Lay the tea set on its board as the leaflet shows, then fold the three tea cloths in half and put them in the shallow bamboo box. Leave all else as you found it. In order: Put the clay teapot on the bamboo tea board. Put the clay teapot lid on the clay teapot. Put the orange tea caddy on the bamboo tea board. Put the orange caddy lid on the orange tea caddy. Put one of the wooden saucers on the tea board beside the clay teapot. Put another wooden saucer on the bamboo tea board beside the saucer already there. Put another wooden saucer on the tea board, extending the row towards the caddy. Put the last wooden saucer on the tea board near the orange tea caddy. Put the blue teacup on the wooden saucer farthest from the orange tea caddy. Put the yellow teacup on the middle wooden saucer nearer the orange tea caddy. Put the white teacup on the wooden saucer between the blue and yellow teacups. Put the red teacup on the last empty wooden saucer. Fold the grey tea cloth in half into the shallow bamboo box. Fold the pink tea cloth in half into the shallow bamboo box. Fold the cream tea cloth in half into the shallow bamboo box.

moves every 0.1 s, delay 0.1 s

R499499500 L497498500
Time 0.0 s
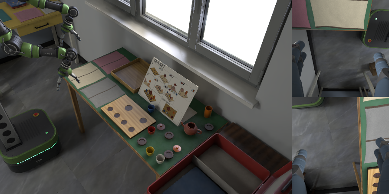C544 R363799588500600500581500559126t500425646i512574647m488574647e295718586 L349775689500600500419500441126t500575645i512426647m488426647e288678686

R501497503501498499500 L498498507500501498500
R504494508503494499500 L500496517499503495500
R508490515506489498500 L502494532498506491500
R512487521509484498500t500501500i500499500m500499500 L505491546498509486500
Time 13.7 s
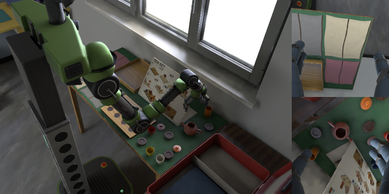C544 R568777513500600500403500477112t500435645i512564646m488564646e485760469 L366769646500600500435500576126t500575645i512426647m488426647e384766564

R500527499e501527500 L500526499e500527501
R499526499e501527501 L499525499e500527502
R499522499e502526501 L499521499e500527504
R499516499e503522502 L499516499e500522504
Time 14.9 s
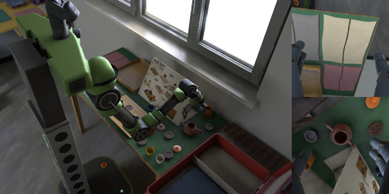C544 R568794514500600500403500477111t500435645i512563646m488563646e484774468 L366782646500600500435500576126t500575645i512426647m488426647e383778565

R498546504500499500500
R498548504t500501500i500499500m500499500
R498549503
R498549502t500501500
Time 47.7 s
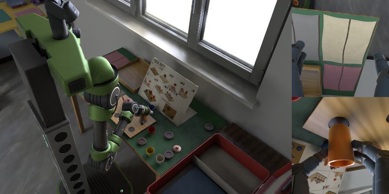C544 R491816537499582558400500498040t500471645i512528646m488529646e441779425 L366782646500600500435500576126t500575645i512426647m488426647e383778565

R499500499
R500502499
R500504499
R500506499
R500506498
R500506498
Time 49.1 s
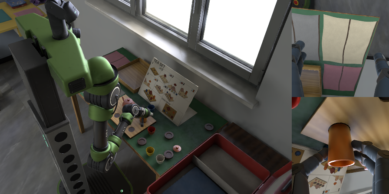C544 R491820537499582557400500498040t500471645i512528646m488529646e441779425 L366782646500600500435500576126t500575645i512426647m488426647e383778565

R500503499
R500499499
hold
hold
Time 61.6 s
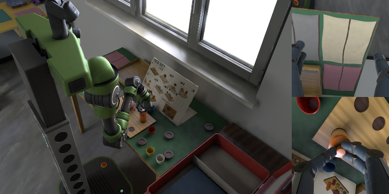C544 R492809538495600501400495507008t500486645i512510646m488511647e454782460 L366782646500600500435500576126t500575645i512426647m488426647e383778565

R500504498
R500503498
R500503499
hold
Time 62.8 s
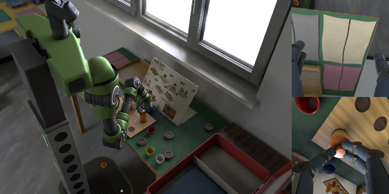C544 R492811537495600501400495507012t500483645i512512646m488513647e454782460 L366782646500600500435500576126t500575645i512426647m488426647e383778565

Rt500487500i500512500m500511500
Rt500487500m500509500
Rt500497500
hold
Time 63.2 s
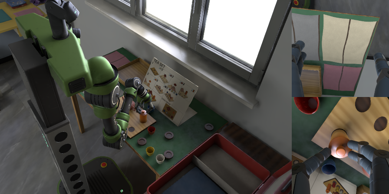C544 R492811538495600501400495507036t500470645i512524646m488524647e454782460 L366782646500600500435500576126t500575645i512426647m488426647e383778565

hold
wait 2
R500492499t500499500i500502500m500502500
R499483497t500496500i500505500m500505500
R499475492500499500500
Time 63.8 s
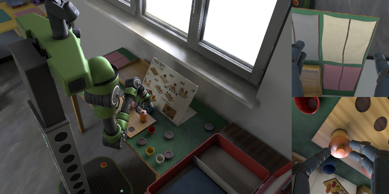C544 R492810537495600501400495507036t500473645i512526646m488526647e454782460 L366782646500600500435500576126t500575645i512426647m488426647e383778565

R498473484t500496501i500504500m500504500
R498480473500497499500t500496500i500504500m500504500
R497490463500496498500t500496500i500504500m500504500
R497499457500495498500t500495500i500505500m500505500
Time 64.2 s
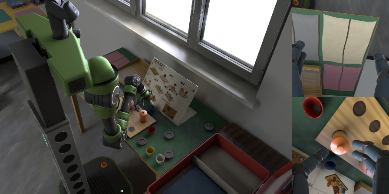C544 R491802532495600501400495505046t500467645i512531646m488531647e453782456 L366782646500600500435500576126t500575645i512426647m488426647e383778565

R497503455500495498500
R497504455499496498500t500496500i500505500m500505500
R496505456499496498500t500496500i500504500m500504500
R496506456499496498500t500495500i500505500m500505500
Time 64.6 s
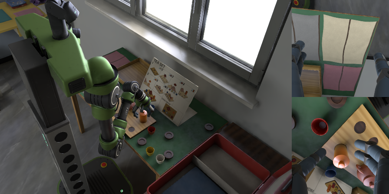C544 R491803518498600500400498500056t500463645i512536646m488536647e448782442 L366782646500600500435500576126t500575645i512426647m488426647e383778565

R497509457500495498500
R498515459500495498500t500495500i500506500m500505500
R498521462500495499500i500504500
R498528467500495500500t500494500i500506500m500506500
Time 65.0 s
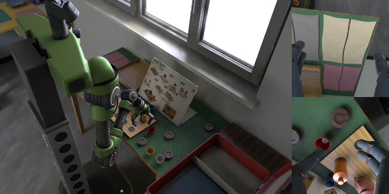C544 R490806505500600500400500495067t500457645i512542647m488541647e442780426 L366782646500600500435500576126t500575645i512426647m488426647e383778565

R498532472500496500500t500496500i500504500m500504500
R499537478500497500500t500497500i500504500m500504500
R499537485i500502500
R500531491t500499500
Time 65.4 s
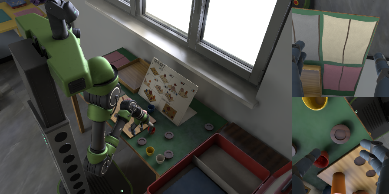C544 R490815497500600500400500490075t500453645i512546647m488545647e437777418 L366782646500600500435500576126t500575645i512426647m488426647e383778565

R499522495
R500512498
hold
hold
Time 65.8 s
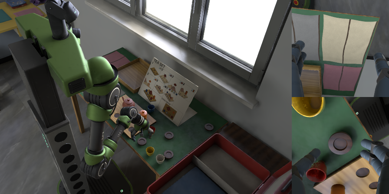C544 R490824494500600500401500490077t500452645i512547647m488547647e435775416 L366782646500600500435500576126t500575645i512426647m488426647e383778565

hold
R500503499
R500506499t500501500i500499500
R500511499m500499500
R500514499500499499500m500499500
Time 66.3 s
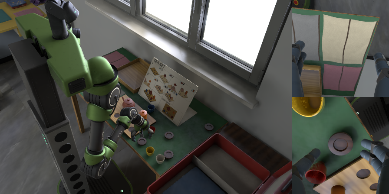C544 R490826494500600500401500490077t500453645i512546647m488547647e435775415 L366782646500600500435500576126t500575645i512426647m488426647e383778565

R500515499t500504500i500497500m500497500
R499515500t500501500i500499500m500499500
R499512500501500500500
R500509500
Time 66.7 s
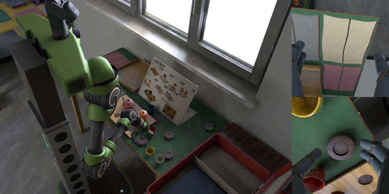C544 R490830494500600500401500489073t500455645i512545647m488545647e435775415 L366782646500600500435500576126t500575645i512426647m488426647e383778565

R500505499
hold
hold
hold
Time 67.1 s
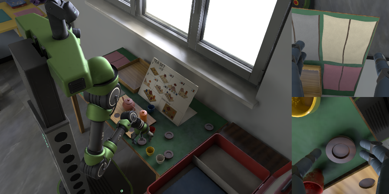C544 R490832495500600500401500489073t500454645i512545647m488545647e434775415 L366782646500600500435500576126t500575645i512426647m488426647e383778565

Rt500504500i500496500m500496500
Rt500512500i500488500m500488500
Rt500512500i500488500
Rt500512500i500488500m500488500
Rt500503500i500498500m500498500
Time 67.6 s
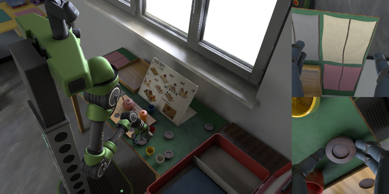C544 R490832495500600500401500489053t500465646i512535647m488535647e434775415 L366782646500600500435500576126t500575645i512426647m488426647e383778565

Rt500505499i500496499m500497499
Rt500509498i500494499m500494499
Ri500493499m500493499
Rt500510498i500491499m500491499
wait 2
Rt500510498
hold
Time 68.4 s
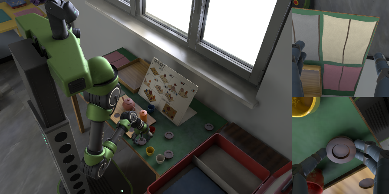C544 R490832495500600500401500489050t500467645i512534647m488534647e434775415 L366782646500600500435500576126t500575645i512426647m488426647e383778565

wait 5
R499490499
R498479500
R493466504
R486460511
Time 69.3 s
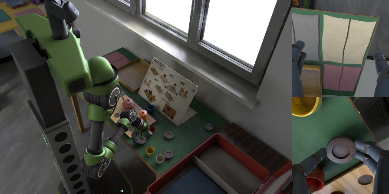C544 R489827495500600501401500489050t500467645i512534647m488534647e435775415 L366782646500600500435500576126t500575645i512426647m488426647e383778565

R476467522499500500500
R468479532
R463490540
R461496543
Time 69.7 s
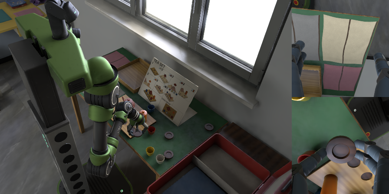C544 R480818504501600500401501489050t500467645i512534647m488534647e444778419 L366782646500600500435500576126t500575645i512426647m488426647e383778565

R460498544
R459498543
R459498543
R459497543
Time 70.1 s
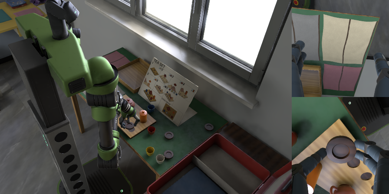C544 R467818518501600499401501489050t500467645i512534647m488534647e451781432 L366782646500600500435500576126t500575645i512426647m488426647e384778565

R460498543
R461498544
R463499545
R465500547
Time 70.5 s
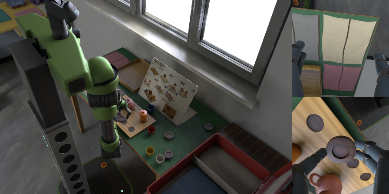C544 R454818533501600499401501489050t500467645i512534647m488534647e450783448 L366782646500600500435500576126t500575645i512426647m488426647e384778565

R466501548
R467502548
R467502549
R468503548
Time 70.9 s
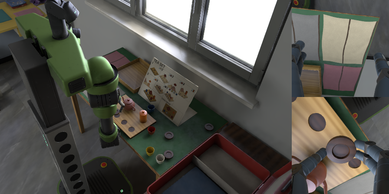C544 R443818549501600499401501489050t500467645i512534647m488534647e446781465 L366782646500600500435500576126t500575645i512426647m488426647e384778565

R471508546
R476514540
R485518527
R494517514
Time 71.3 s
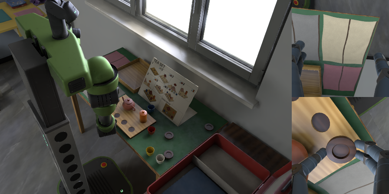C544 R434822563501600499401501489050t500467645i512534647m488534647e441777479 L366782646500600500435500576126t500575645i512426647m488426647e384778565

R499512504
hold
hold
hold
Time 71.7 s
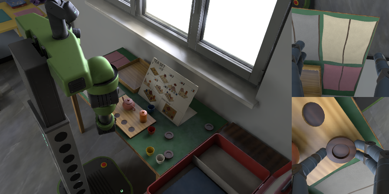C544 R434825564500600499401500489050t500467645i512534647m488534647e441776480 L366782646500600500435500576126t500575645i512426647m488426647e384778565

hold
R500500499
R500502499501501501500
R500504499
R501505499
R501505499
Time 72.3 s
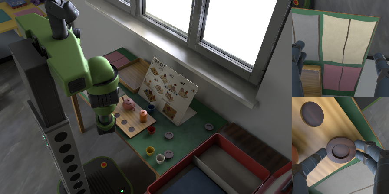C544 R434826564500600500401500490050t500467645i512534647m488534647e441777479 L366782646500600500435500576126t500575645i512426647m488426647e384778565

R500504499
R500504498
R500503498
R500503498
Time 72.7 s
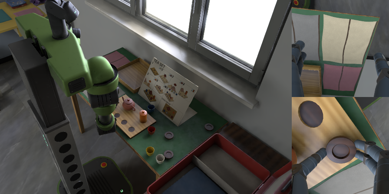C544 R434828564500600500400500490050t500467645i512534647m488534647e441777479 L366782646500600500435500576126t500575645i512426647m488426647e384778565

R500503499
R500503499
R500504499
hold
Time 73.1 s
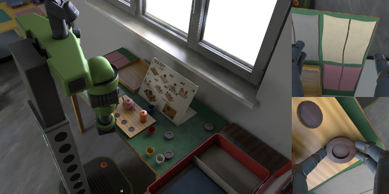C544 R434829564499600500401500490050t500467645i512534647m488534647e441777479 L366782646500600500435500576126t500575645i512426647m488426647e384778565

R500499499
hold
hold
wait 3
Rt500508499i500492499m500493499
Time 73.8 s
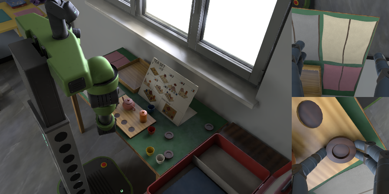C544 R434829564500600500400500490050t500467645i512534647m488534647e441777479 L366782646500600500435500576126t500575645i512426647m488426647e384778565

Rt500503500i500497500m500497500
Rt500499500i500501500m500501500
Rt500498500i500502500m500502500
Rt500497500i500503500m500503500
Rt500497500i500504500m500504500
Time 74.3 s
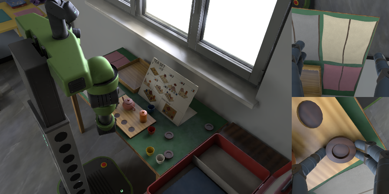C544 R434829564500600500400500490054t500464645i512536647m488535647e441777479 L366782646500600500435500576126t500575645i512426647m488426647e384778565

Rt500491500i500508500m500509500
hold
Rm500505500
hold
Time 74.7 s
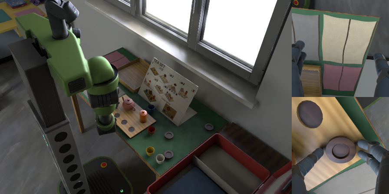C544 R434829564500600500400500490069t500456646i512543647m488543647e441777479 L366782646500600500435500576126t500575645i512426647m488426647e384778565

hold
hold
R499491499
R499480498
R500467495
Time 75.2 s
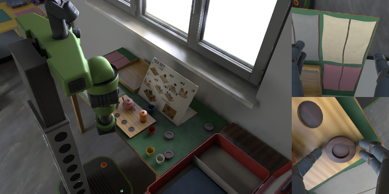C544 R434827564500600500400500490071t500455645i512543647m488544647e441777479 L366782646500600500435500576126t500575645i512426647m488426647e384778565

R504459489
R513463476
R523473464
R532485453
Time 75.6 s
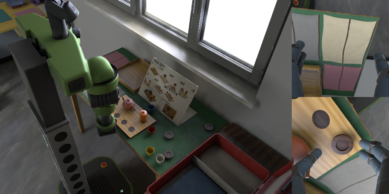C544 R437815558499600501400499490071t500455645i512544647m488544647e443778475 L366782646500600500435500576126t500575645i512426647m488426647e384778565

R536492448
R538496445
R538497445t500499500i500501500
R538498444
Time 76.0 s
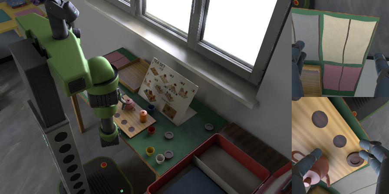C544 R448813544499600501400499490071t500455645i512544647m488544647e447781463 L366782646500600500435500576126t500575645i512426647m488426647e384778565

R538498444
R538498444499499499500
R539498444i500501500m500501500
R540498446
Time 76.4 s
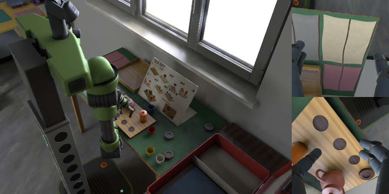C544 R461813526499600500401499490072t500454645i512544647m488544647e451782444 L366782646500600500435500576126t500575645i512426647m488426647e383778565

R542498449500500499500
R548499458
R556500468t500499500
R562501480
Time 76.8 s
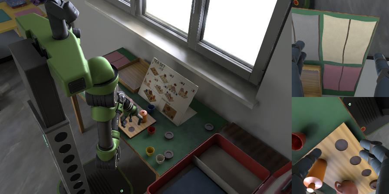C544 R478812509499600500401499489073t500454645i512545647m488544647e447780426 L366782646500600500435500576126t500575645i512426647m488426647e383778565

R565502490
R567502495
R568503497i500501500m500501500
R568503497
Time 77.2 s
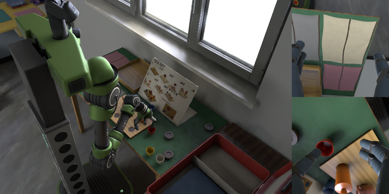C544 R500813507499600500401499489074t500454645i512545647m488545647e442781433 L366782646500600500435500576126t500575645i512426647m488426647e383778565

R567503497
R565503497
R562505497
R553512498
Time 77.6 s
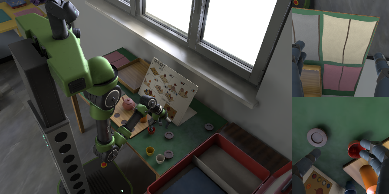C544 R521815507499600500401499489074t500454645i512545647m488545647e447782444 L366782646500600500435500576126t500575645i512426647m488426647e383778565

R542520498
R526528498
R514531498
R505532498
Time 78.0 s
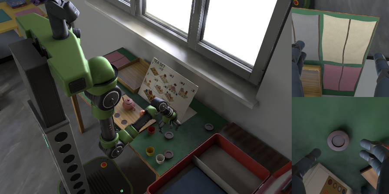C544 R532822506500600500401500489074t500454645i512545647m488545647e451783448 L366782646500600500435500576126t500575645i512426647m488426647e383778565

R501530499
R500524499
R500517500
R500509499
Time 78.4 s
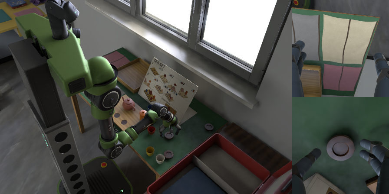C544 R533831506500600500401500489074t500454645i512545647m488545647e451783448 L366782646500600500435500576126t500575645i512426647m488426647e383778565

hold
R499501499
hold
hold
Rt500508500i500492500m500492500
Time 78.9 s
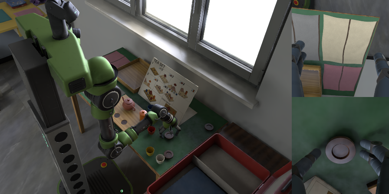C544 R533832506500600500401500489074t500454645i512545647m488545647e450783448 L366782646500600500435500576126t500575645i512426647m488426647e383778565

Rt500512500i500488500m500489500
Rt500512500i500488500m500489500
Rt500511500i500489500m500489500
Rt500503499i500498499m500497499
